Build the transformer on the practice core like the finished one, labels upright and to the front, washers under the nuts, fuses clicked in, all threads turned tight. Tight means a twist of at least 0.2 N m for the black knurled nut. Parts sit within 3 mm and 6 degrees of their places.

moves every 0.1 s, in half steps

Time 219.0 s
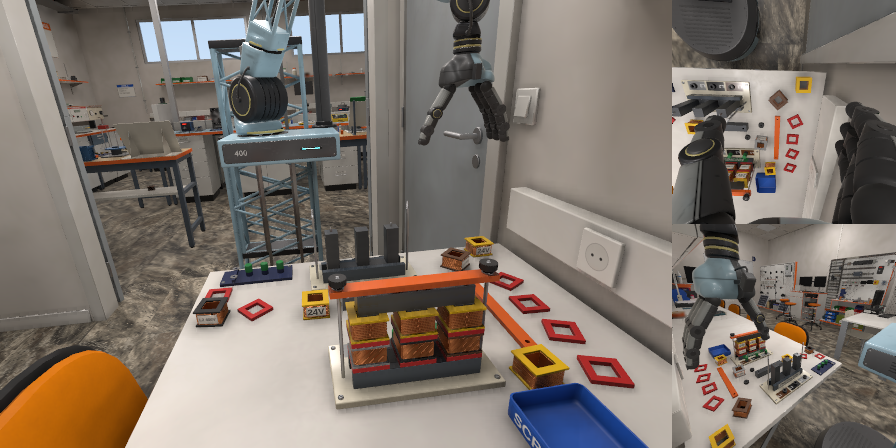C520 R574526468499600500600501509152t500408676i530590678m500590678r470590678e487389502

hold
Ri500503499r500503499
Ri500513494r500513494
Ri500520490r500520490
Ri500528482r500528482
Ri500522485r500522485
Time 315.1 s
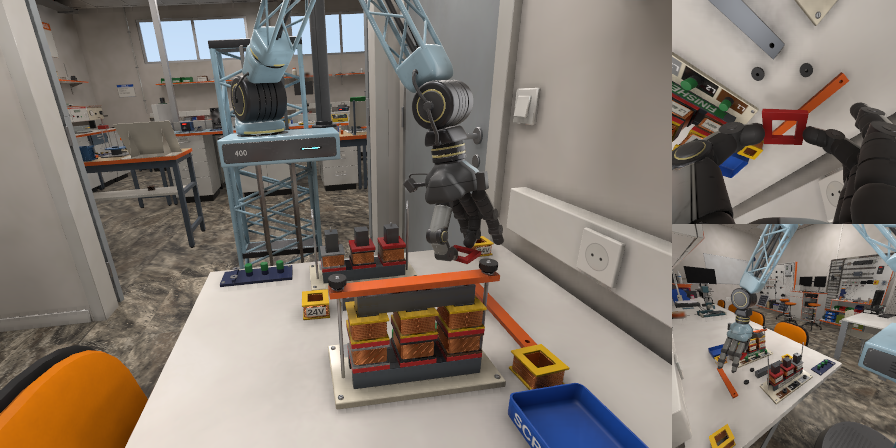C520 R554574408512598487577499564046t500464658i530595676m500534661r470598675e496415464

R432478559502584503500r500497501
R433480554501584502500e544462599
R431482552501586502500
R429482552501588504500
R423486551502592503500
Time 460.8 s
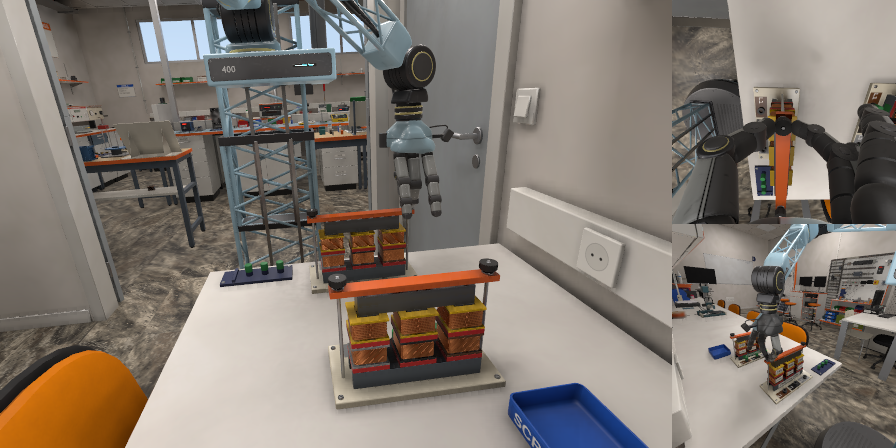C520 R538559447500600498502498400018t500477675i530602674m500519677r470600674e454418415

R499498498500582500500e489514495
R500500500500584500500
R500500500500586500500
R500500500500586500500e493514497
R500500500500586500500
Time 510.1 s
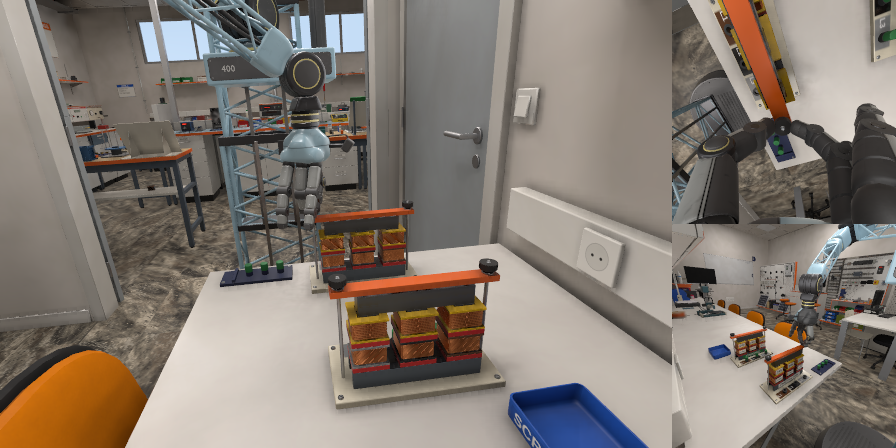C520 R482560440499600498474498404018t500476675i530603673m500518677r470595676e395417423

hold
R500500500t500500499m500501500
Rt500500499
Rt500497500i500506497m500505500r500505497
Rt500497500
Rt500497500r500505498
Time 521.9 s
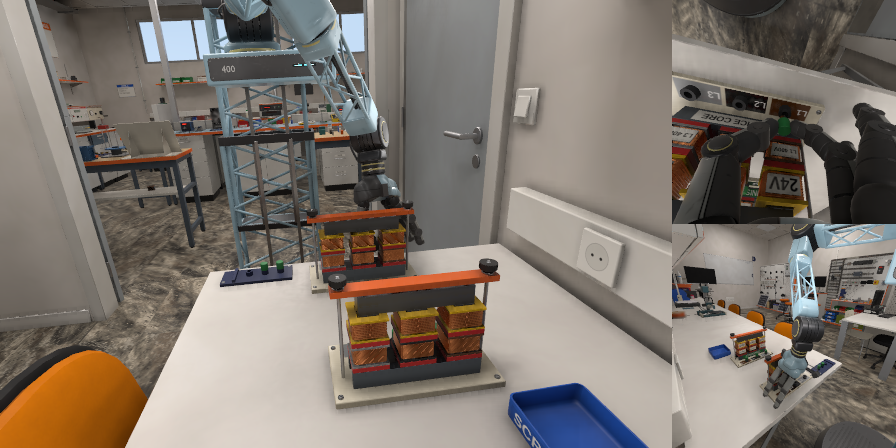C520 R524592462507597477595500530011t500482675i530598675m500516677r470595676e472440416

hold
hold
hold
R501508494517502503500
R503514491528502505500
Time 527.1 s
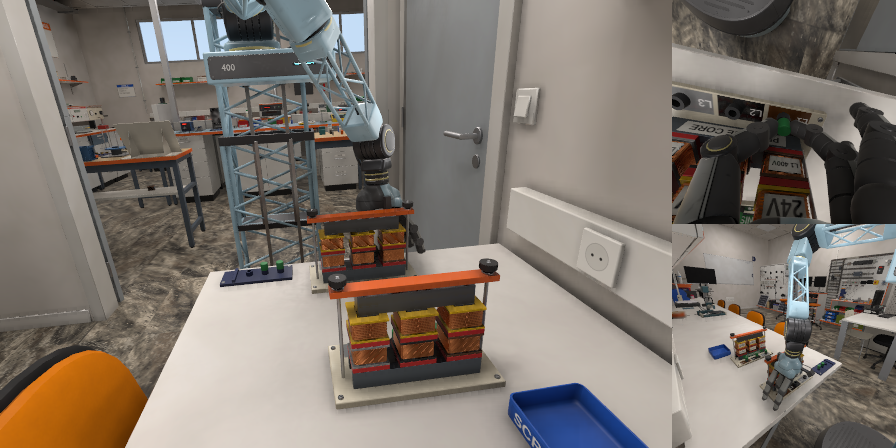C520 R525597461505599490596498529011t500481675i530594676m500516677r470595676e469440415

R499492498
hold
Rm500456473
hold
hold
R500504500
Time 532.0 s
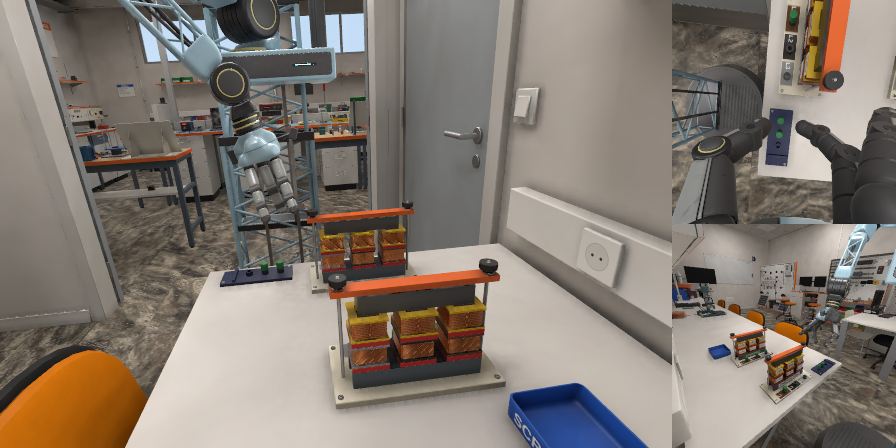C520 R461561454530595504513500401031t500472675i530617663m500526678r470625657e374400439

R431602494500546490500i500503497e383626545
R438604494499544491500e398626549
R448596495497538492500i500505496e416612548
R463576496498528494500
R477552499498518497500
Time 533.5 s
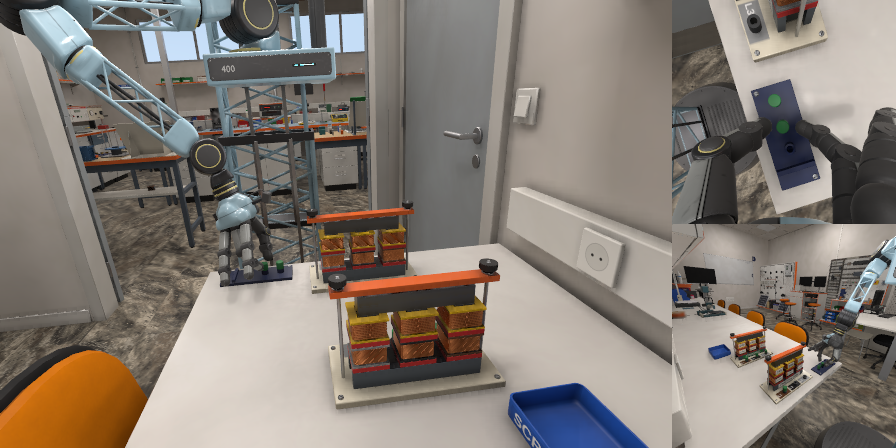C520 R447596453536593492477500403031t500472675i530619662m500526678r470625657e345444454

R500520500i500503497
R500512500i500503497
R500506500i500507494
hold
Ri500507494
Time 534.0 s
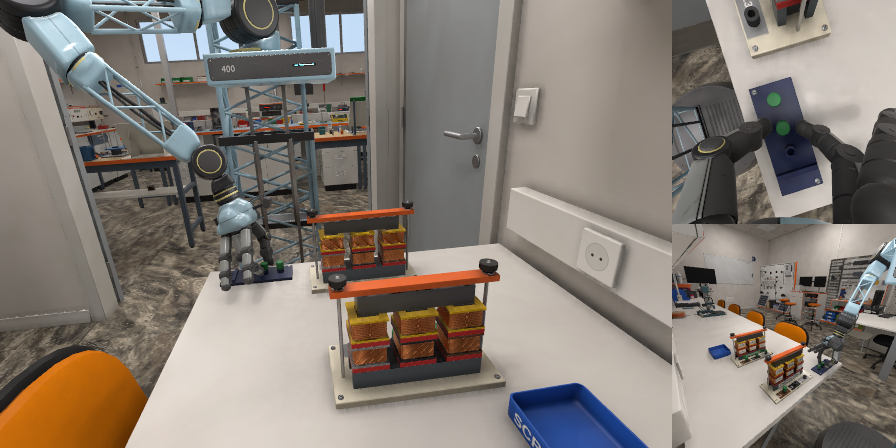C520 R447598453536593491477500403031t500472675i530623659m500526678r470625657e346447454

hold
hold
Rt500503500m500497500
Rt500504500m500495500
hold
Rt500504500m500495500
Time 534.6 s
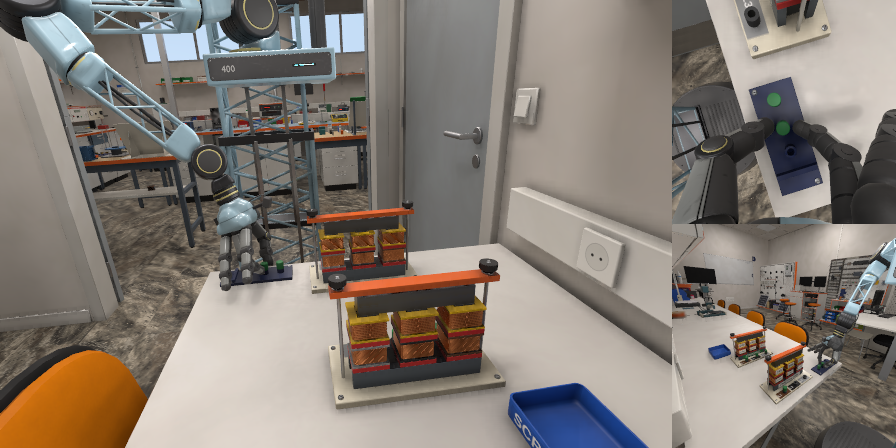C520 R447598453536593491477500403024t500475675i530625657m500522678r470625657e346447454

Rt500504500m500495500
Rt500504500m500495500
Rt500504500m500495500
Rt500504500m500495500
Rt500509496i500498501m500484493r500497503
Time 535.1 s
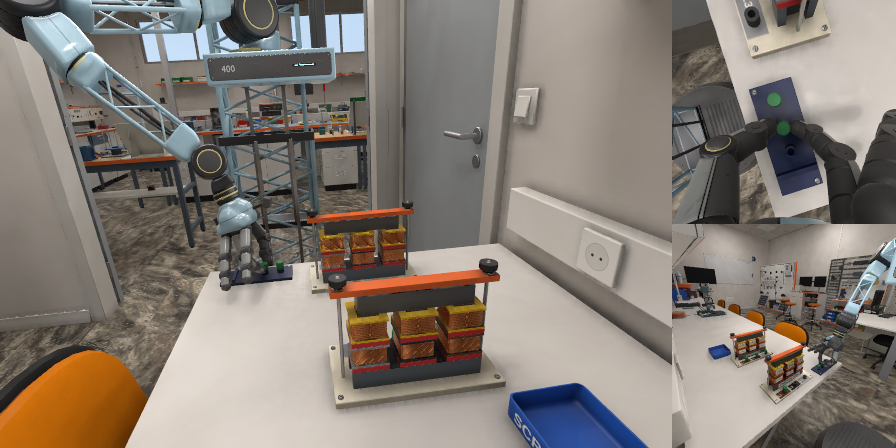C520 R447598453536593491477500403015t500479676i530625657m500517679r470625657e346447454

Rt500520491i500495504m500467483r500493506
Rt500529484i500492506m500456471r500493506
Rt500528486i500492506m500457473r500492506
R500492500t500529486i500492506m500456473r500492506
R500476500i500492505r500492506
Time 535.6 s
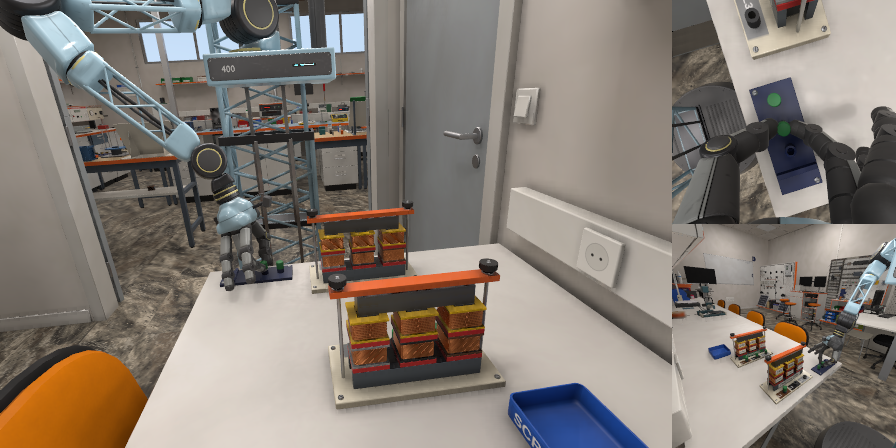C520 R447597453536593491477500403011t500481674i530614665m500516677r470614665e346447454

R502460506500486500500i500492505r500492505
R507448517500462500500i500492505r500492505e549412452
R514452527500446500500i500492505r500492505e576400431
R517464532500440500500i500492505m500456472r500492505e601412421
R518476536502438499500i500492504r500492504e616424418
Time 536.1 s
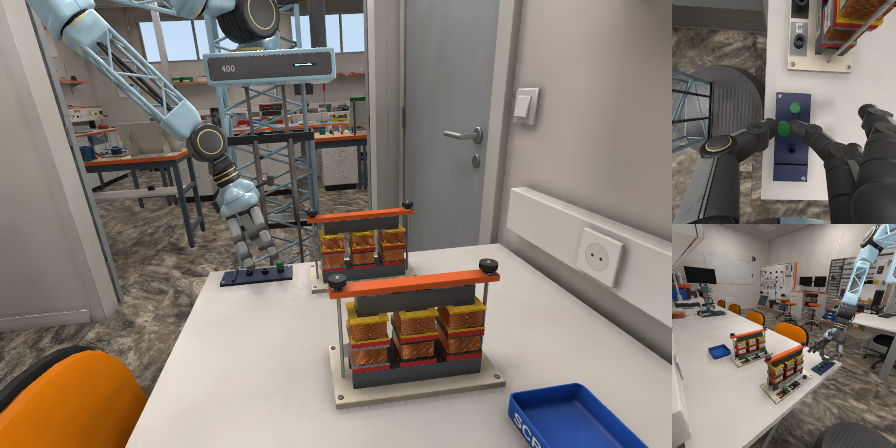C520 R449586460537593505517499401011t500481674i530602672m500516677r470602673e359427442

R519482535503438501500i500492504e627434420
R520486532501440502500e637446425
R522488531501442502500t500528487i500496502r500496502e639454433
R520490530503442501500e644460442
R521490527503444501500
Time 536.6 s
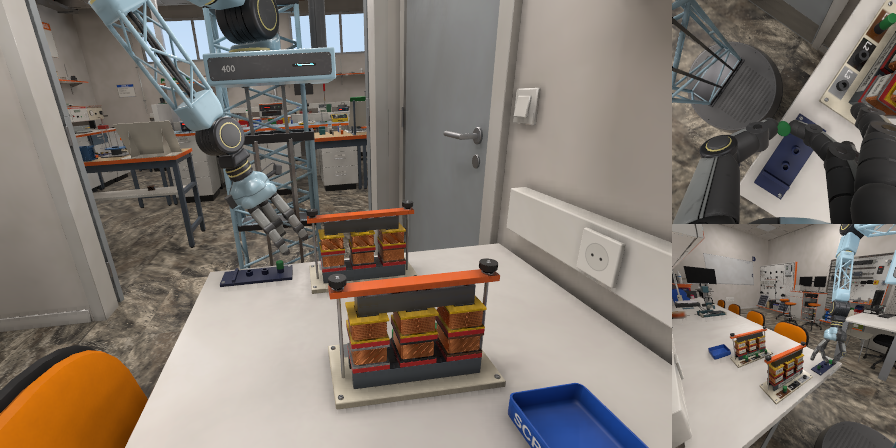C520 R454583469529593524565500424011t500481674i530595676m500516677r470595676e392414425

R523492526501446502500
R523494526501446502500
R524494525500446500500
R525494522500446500500
R525494522501448502500
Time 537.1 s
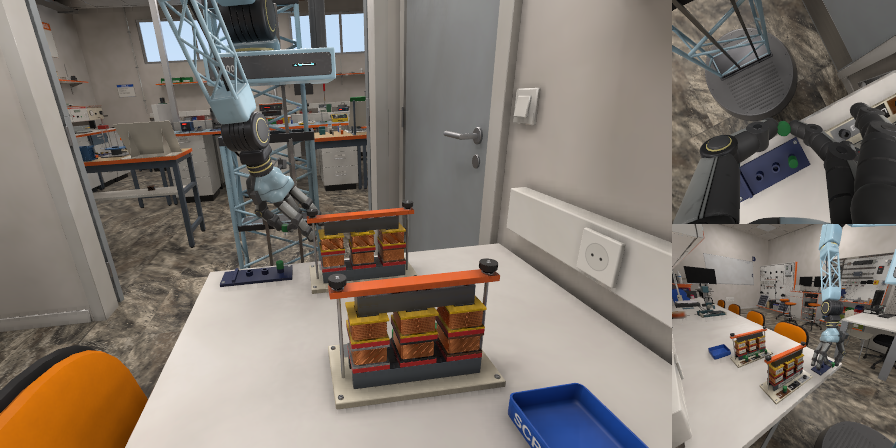C520 R460581475514593535593499464011t500481674i530595676m500516677r470595677e429408417

R525496519501448502500
R527496518500448500500
R526496516498450501500
R527496518499450503500
R529498517501450502500
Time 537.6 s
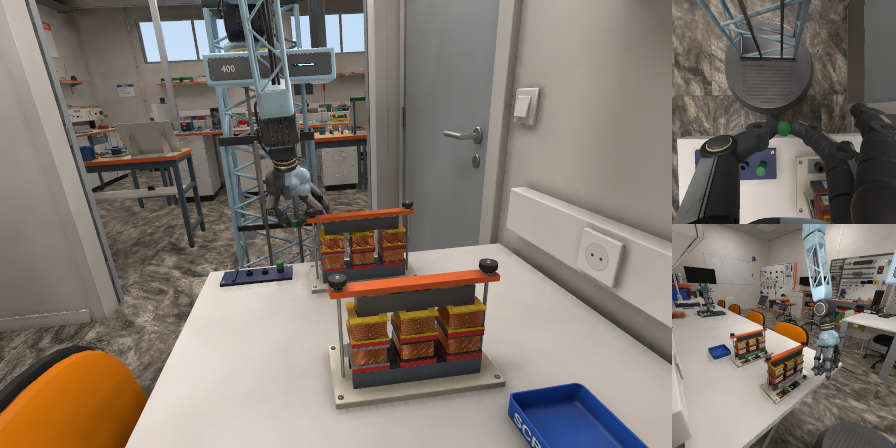C520 R467580480496593537599500510011t500481674i530595676m500516677r470595677e466405421

R529498514500450500500
R527498511500450500500
R528498510498450501500
R532500507498450501500
R532500504499448503500
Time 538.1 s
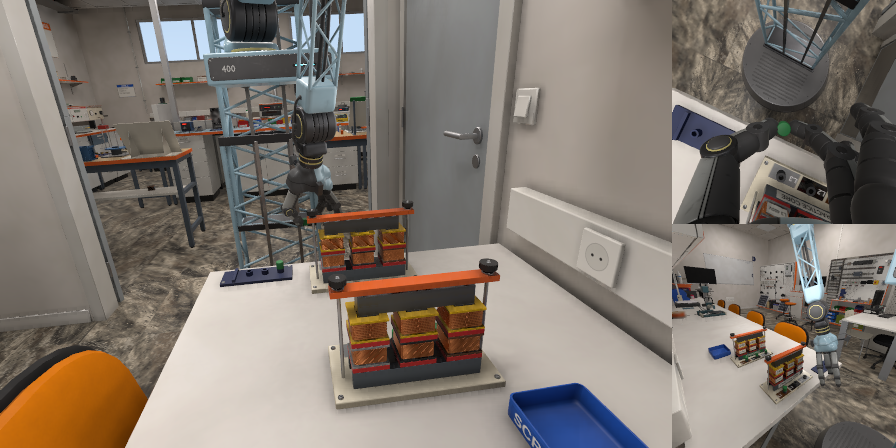C520 R474580482480593532584500554011t500481674i530595676m500516677r470595677e499403435

R529500504501448502500
R533500502500446500500
R533502499500444500500
R534502496498444501500
R534502496498442501500
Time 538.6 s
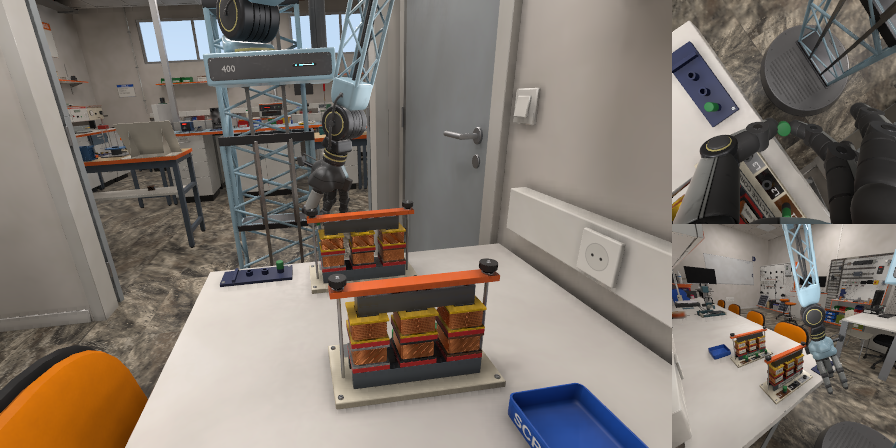C520 R482580481467593518547499588011t500481674i530595676m500516677r470595677e527403457

R535502491497438499500
R535504488497436499500
R533506484500434500500
R534508482500430500500
R533508477497430499500
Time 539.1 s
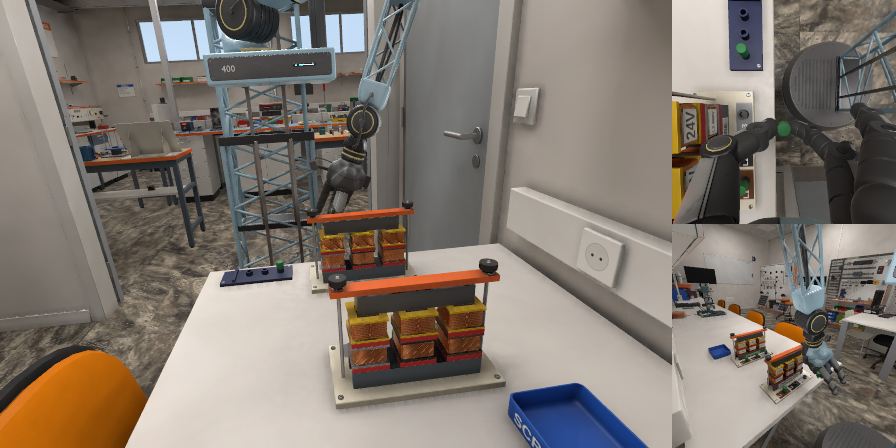C520 R492581476463593496488499599011t500481674i530595676m500516677r470595677e547405486

R533508477497428499500
R532510473497424499500e557542638
R531514467497422499500e549556638
R530518460497418499500e546574648
R530520462497418499500e537590645
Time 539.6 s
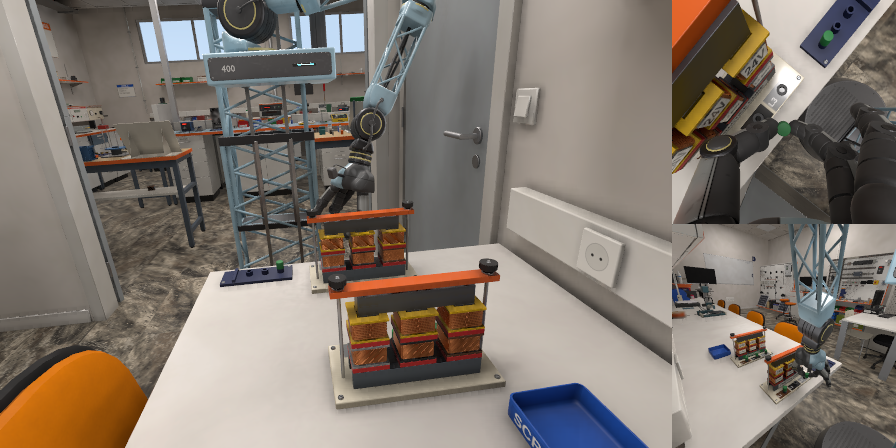C520 R501585468474593473426499568011t500481674i530595676m500516677r470595677e561417519

R527526462499424498500e527606634
R522530461499430498500e516620622
R514532471497444499500
R506528484496460498500e499594573
R502516492498480497500e501556536
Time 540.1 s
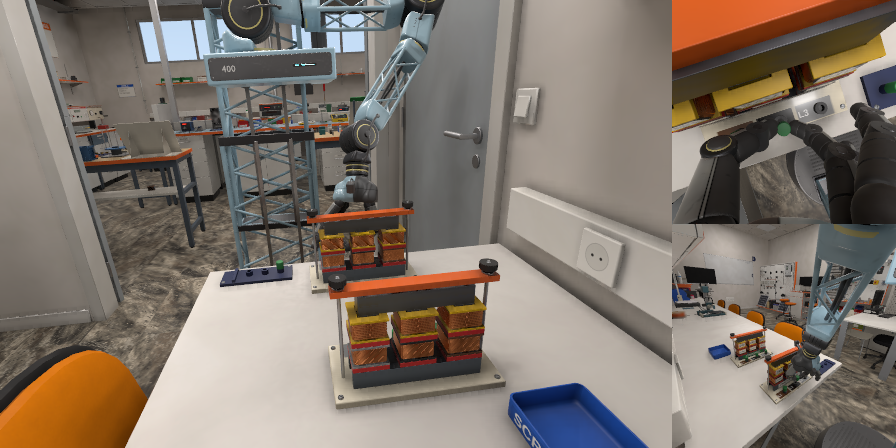C520 R506592460491593464403499523011t500481674i530595676m500516677r470595677e564443546

R497506495499494498500
hold
hold
R503506498501504504500
R505510494500506507500
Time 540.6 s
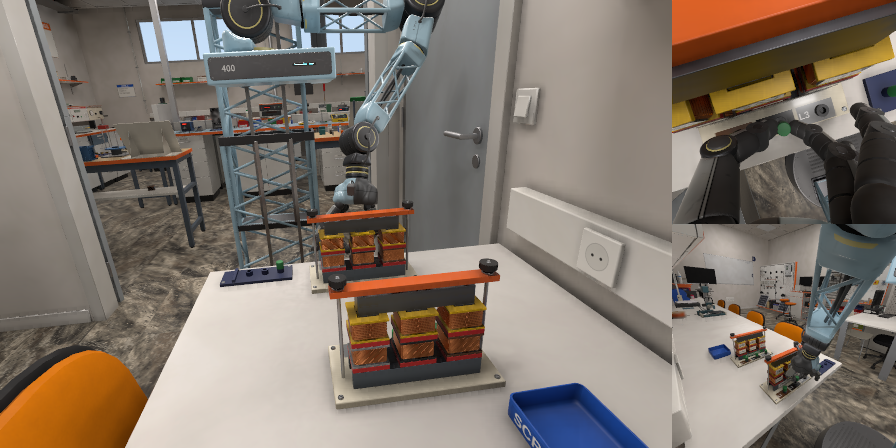C520 R506593460489593464403498524011t500481674i530595676m500516677r470595677e564445546

R505510494499504506500
R502508499499502503500
R501508502
R500510500
R500512500
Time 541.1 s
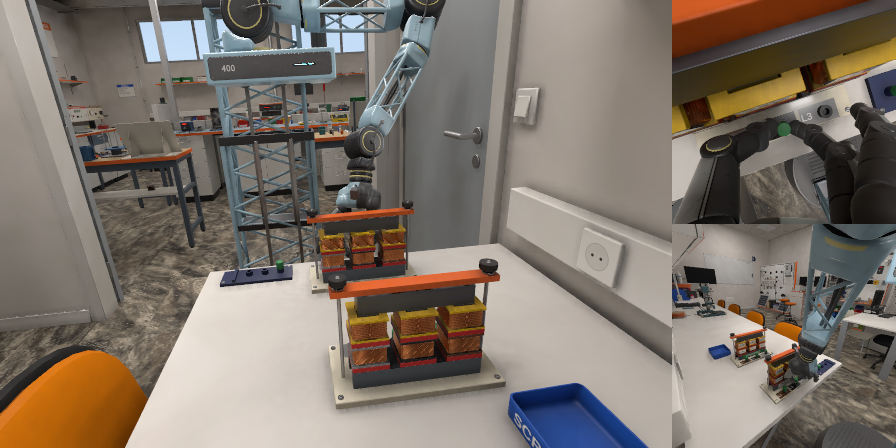C520 R507595459487592463403496525011t500481674i530595676m500516677r470595677e564445545

R498514501
R498516501
R500518500
R500526500
R498534501
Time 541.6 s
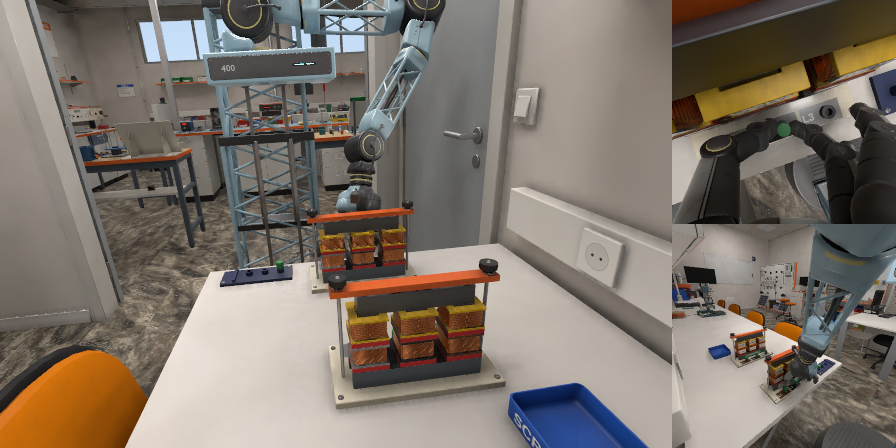C520 R507598459487592463403496525011t500481674i530595676m500516677r470595677e564448545

R498528501
hold
hold
R499508503t500528486m500457474
R499494503
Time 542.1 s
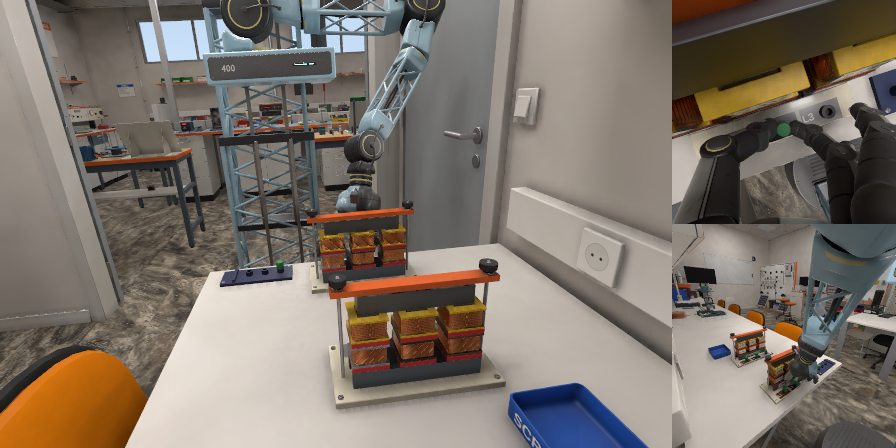C520 R507598459487592463403496525011t500481674i530595676m500515676r470595677e564448545

R498492501
hold
hold
R500504500
R500512500
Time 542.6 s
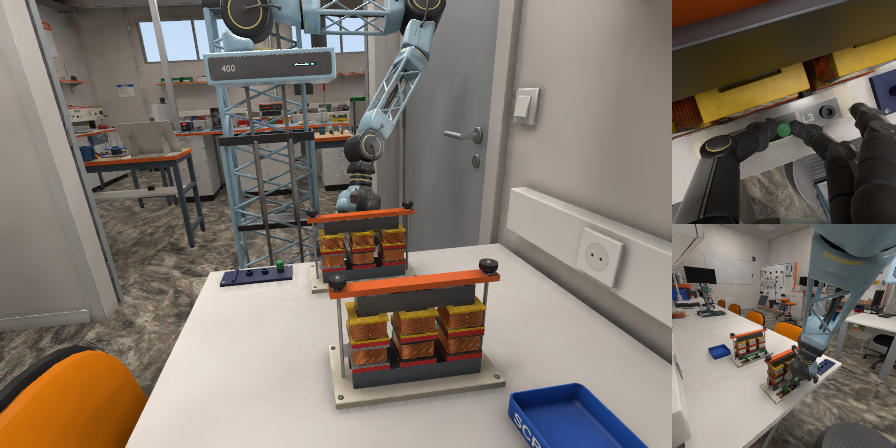C520 R507597459487592463403496525011t500481674i530595676m500515677r470595677e564448545

R499508503
R499506503
hold
R499504503
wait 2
Rt500515494m500476489
Rt500499500m500499500
Rm500500501
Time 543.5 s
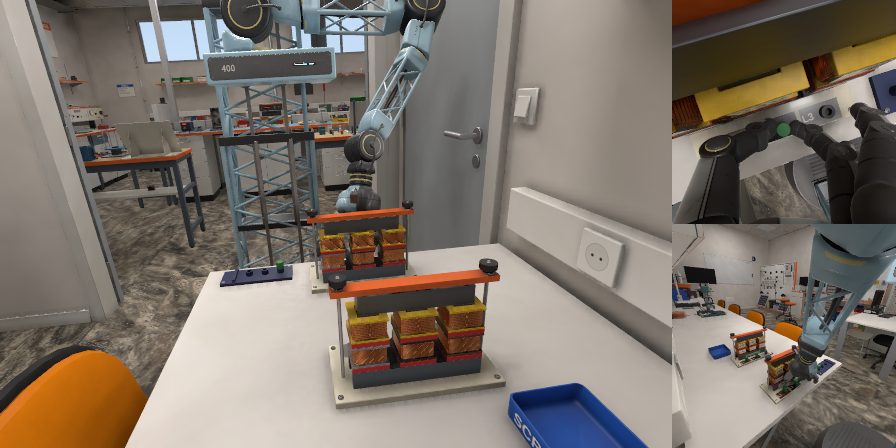C520 R507597459487592463403496525014t500479675i530595676m500516677r470595677e564448545

R500504500m500501500
Rt500500499
Rm500500499
Rt500495500i500502499m500504499r500502499
R500494500t500492501i500515492m500508500r500516491
R500480500t500491502i500517491m500509501r500519489
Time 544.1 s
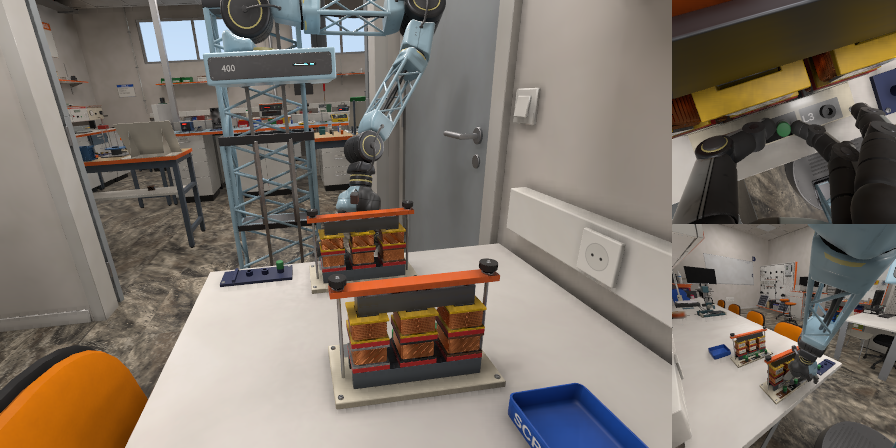C520 R507598459487592464403496525022t500475674i530598674m500521677r470598675e564448545

R496460505t500495501i500516490m500505501r500519488
R485440513t500499501i500515489m500502501r500515489
R460434527i500513490r500512491e497452517
R428444540503502501500i500509493r500509493e497480524
R404464540512510496500i500505496
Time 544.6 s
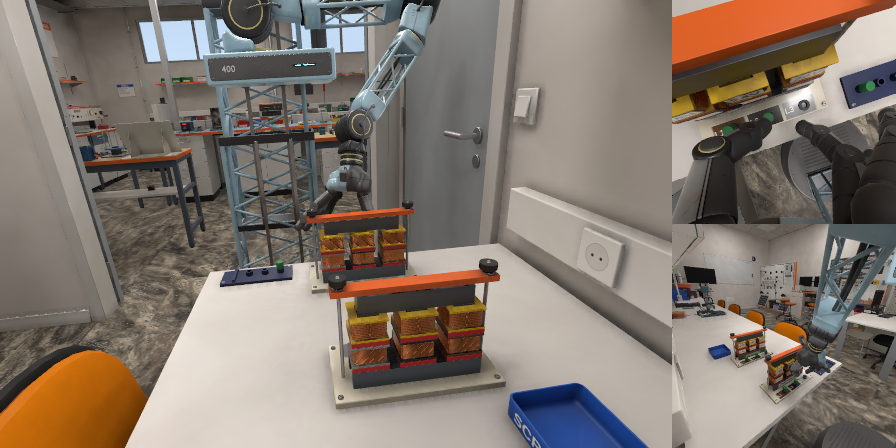C520 R499584465487593464403496525032t500471676i530622659m500526678r470623659e564438549

R393480525525520490500i500503498e507532425
R396494504536530485500e501558378
R407502489536532482500e495570355
R419506478535530481500e483576342
R425510472534528479500e470590343
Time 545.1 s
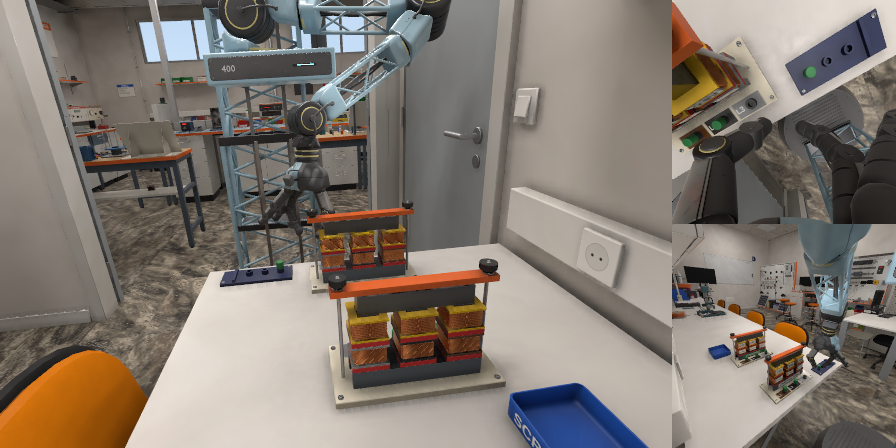C520 R474582466494600492412499547031t500472676i530625657m500526678r470624657e563452521

R434510468529526482500e457588360
R445512463525522483500e455566368
R454512461520520484500
R456514460517518483500
R462516463514516485500
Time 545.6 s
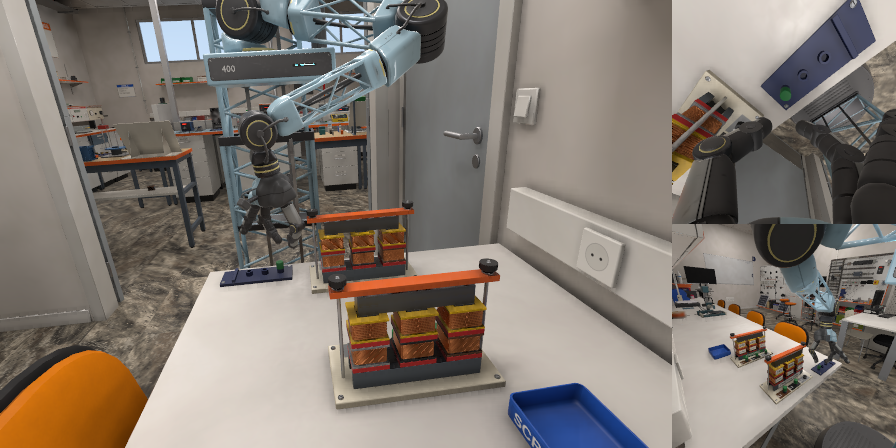C520 R460585458511599513423500564031t500472676i530625657m500526678r470624657e551467485

R470516470512512489500
R483510483
hold
hold
hold
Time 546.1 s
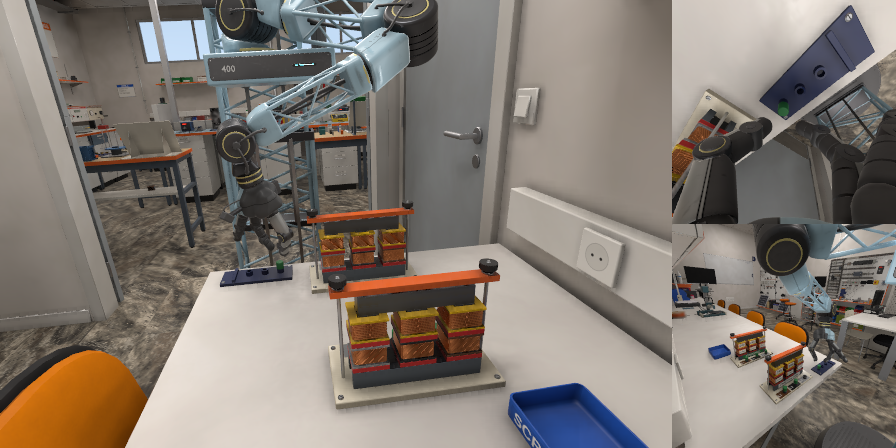C520 R456587454516597518426500568031t500472676i530625657m500526678r470624657e544469473

hold
hold
R503502501
hold
hold
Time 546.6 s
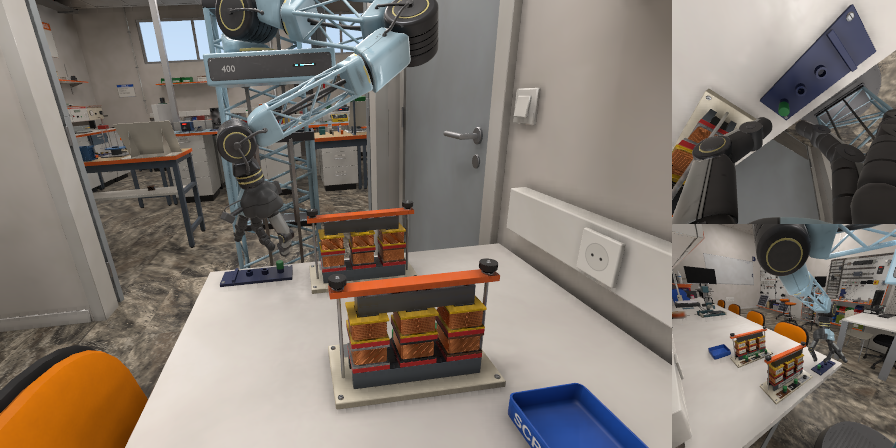C520 R456587454516597518426500568031t500472676i530625657m500526678r470624657e544469473

hold
R499518503500502500500
R499534503499504498500
R499542503
R498536501e487508485
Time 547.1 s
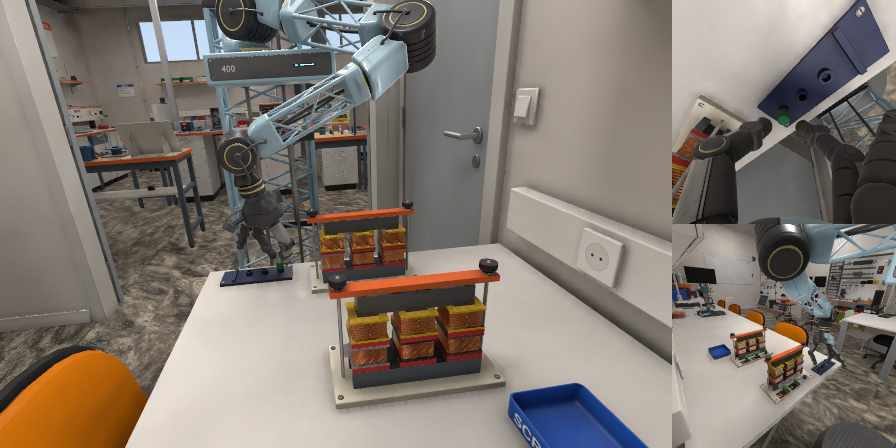C520 R456594454517597517427500569031t500472676i530625657m500526678r470624657e543472472

R500530500e487494477
R501520497e489486476
R498512501e493492486
R500504500
hold
